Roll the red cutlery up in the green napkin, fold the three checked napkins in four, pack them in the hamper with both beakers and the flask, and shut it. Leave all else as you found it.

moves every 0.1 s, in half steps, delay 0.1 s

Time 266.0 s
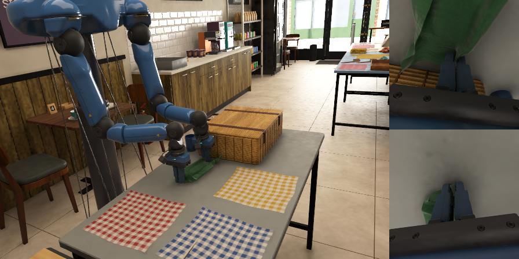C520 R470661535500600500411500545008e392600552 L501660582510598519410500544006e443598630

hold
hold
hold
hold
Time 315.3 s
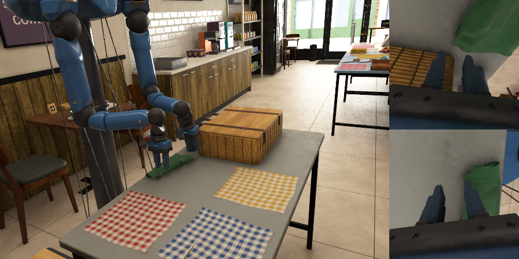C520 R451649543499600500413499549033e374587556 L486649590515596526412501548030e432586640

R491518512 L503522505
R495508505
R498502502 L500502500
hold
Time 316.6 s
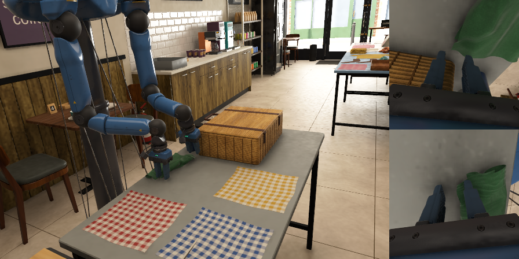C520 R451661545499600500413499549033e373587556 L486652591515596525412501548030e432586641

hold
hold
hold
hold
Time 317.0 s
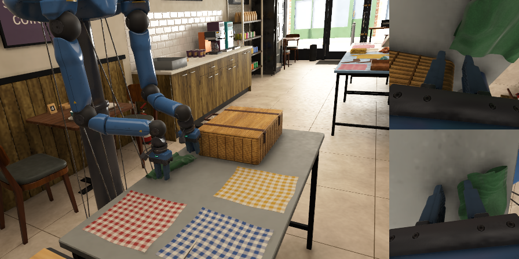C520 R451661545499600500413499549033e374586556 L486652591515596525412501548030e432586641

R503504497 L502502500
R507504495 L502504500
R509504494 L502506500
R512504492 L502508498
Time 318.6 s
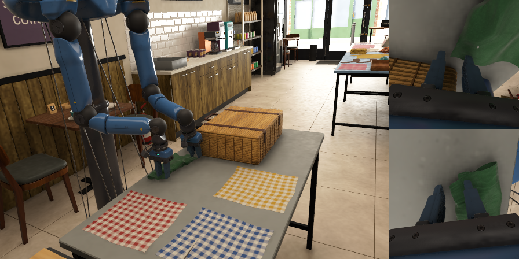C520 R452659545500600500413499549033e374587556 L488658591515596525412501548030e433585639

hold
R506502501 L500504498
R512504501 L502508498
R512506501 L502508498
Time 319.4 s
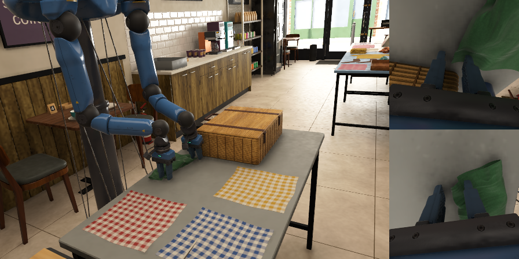C520 R454661545499600500413499549033e377586555 L489660590515596525412501548030e434585638

hold
hold
hold
R500506500498500500492 L500502502500500500494
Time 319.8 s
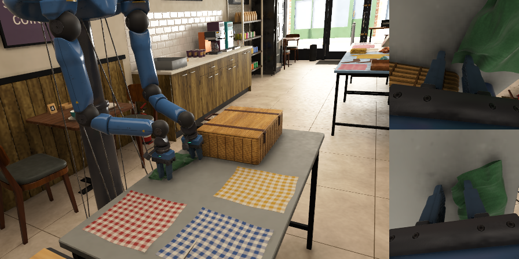C520 R454661545499600501413499549033e377586555 L489660590515596525412501548030e435585638

hold
hold
hold
hold
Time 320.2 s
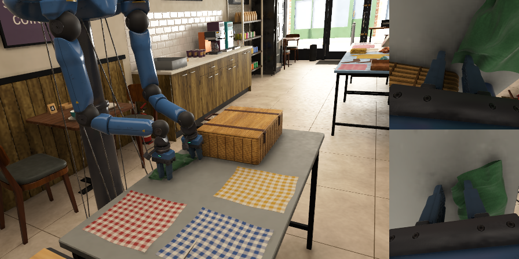C520 R454661545499600500413499549027e377586555 L489660590515596525412501548025e434585638

hold
R500506498500500500494 L502502500500502500494
hold
R500506500498500498497
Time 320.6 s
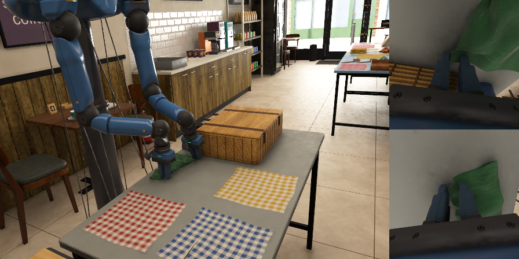C520 R454661545499600501413499549020e377586555 L489660590515596525413501549018e434585638

hold
R498506498500500500496 L500502498500498500495
hold
R500506500498500500497
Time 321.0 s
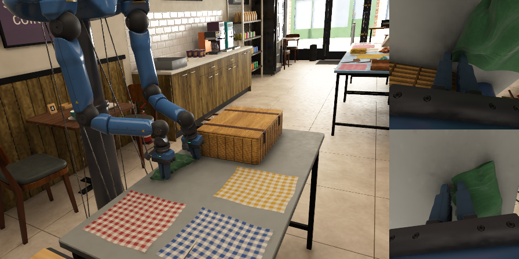C520 R454661545499600501413499549014e377586555 L489660590515596525412501548013e434585638

L502502500500502500497
hold
hold
R500506498500500500494 L500502500502500500495
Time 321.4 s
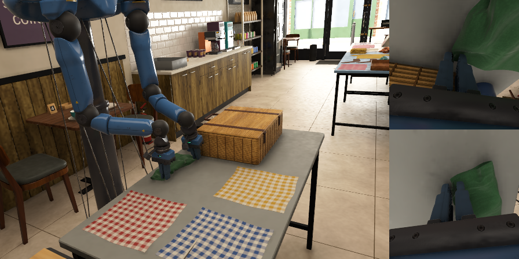C520 R454661545500600500413500549011e377586555 L489660590515596525413501549011e434585638

R500506498500500500494 L500502500502498500495
L502502500500500500495
hold
hold
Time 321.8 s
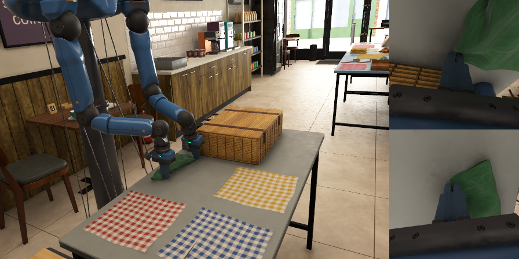C520 R454661545500600500413499549002e377586555 L489660590515596525413500549002e434585638

hold
hold
hold
hold
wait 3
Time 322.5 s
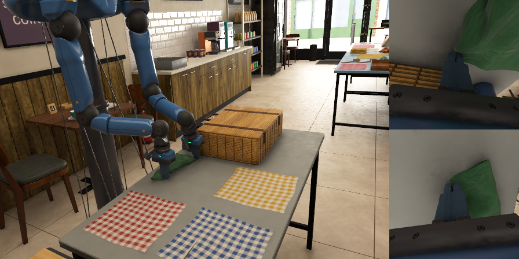C520 R454661545500600500413500549002e377586555 L489660590515596525413500549002e434585638

hold
hold
hold
hold
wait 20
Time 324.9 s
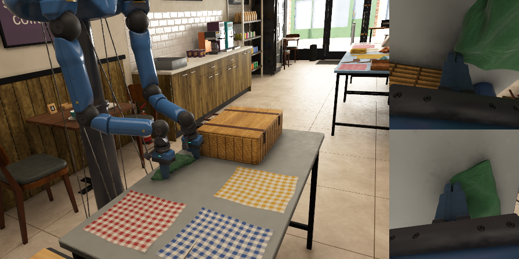C520 R454661545500600500413500549002e377586555 L489660590515596525413500549002e434585638

hold
hold
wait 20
R498498502 L498494500
R498492502 L496486499
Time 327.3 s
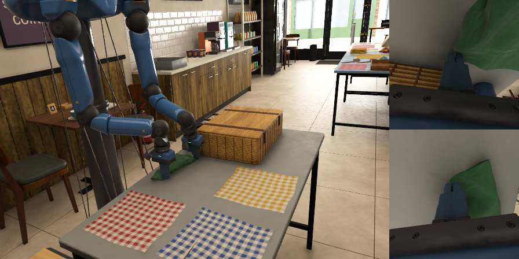C520 R454661545500600500413500549002e377586555 L489660590515596525413500549002e434585638

R498486502 L496482499
R495482503 L496482501
R497482503 L498482500
R497484503 L498486500
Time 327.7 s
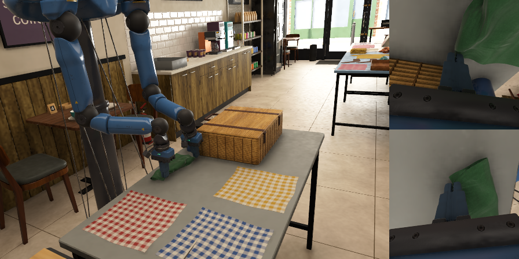C520 R453658545500600500413500549002e375587556 L488657590515596525413500549002e433586639

R500490502 L498492500
hold
hold
hold
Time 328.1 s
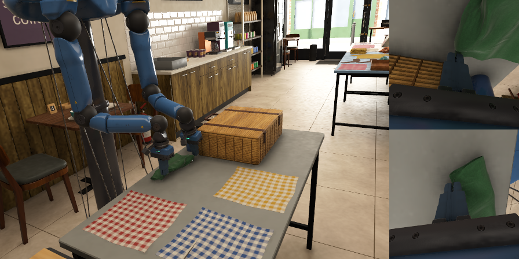C520 R453656546500600500413500549002e375586556 L488655590515596525413500549002e433586639

R498494502 L496494501
R495490503 L493486505
R493488503 L491484506
R493486505 L489486506
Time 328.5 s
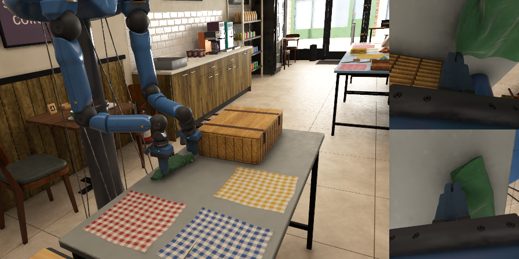C520 R453655546500600500413500549002e374587556 L487654591515596525413500549002e433586640

R493486505 L489484504
R493488503 L489484504
R493488503 L491486502
R495488503 L491488502
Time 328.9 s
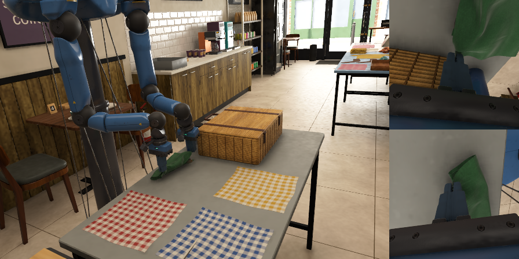C520 R451652547500600500413500549002e372587556 L485650592515596525413500549002e431586642

hold
L500498502
hold
hold
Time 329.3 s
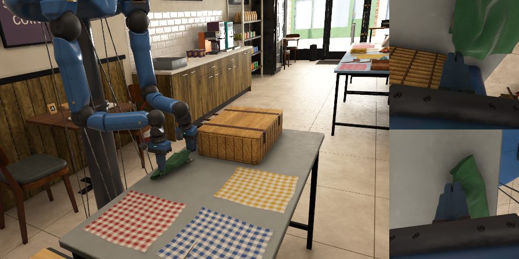C520 R451651547500600500413500549002e372586556 L484649592515596525413500549002e430586643

hold
hold
R502502498 L491494502498500502500
R502506498 L484488507495500503500
R504508499 L482484508493500503500
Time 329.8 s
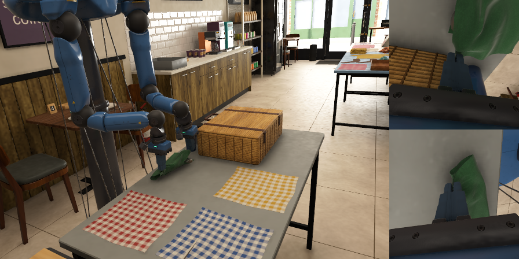C520 R451651547500600500413500549002e372586556 L483648592514596525413500549002e430586644

R505508497 L479482510493500505500
R505508497 L479482510493500505500
R505508497 L479484510493500505500
R505508497 L479484510493500505500
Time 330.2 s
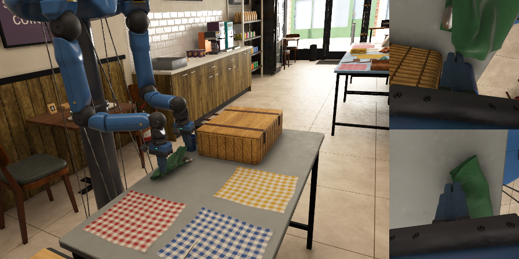C520 R452653546500600500413500549002e373587556 L479644594511597519413500549002e426586649

R505508497 L479484510493500505500
R505508497 L479484510493500503500
R505508497 L478484510495500503500
R504508499 L478484510
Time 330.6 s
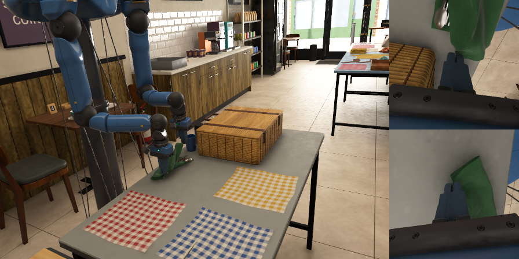C520 R453655546500600500413500549002e375586556 L474641597509599514413501549002e423586653

R506508499 L477486512498500502500
R507508497 L477488512
R505510497 L477488512
R505508497 L480488508
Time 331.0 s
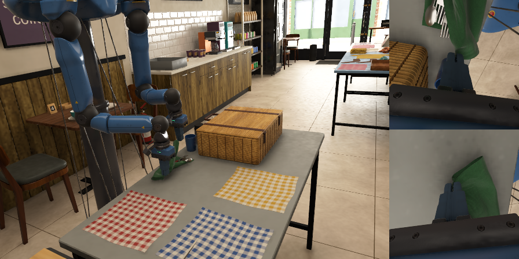C520 R454657545500600500413500549002e376586555 L469638599507599512413501549002e420586658

R502506498 L484492507
L491496506
R500500500
hold
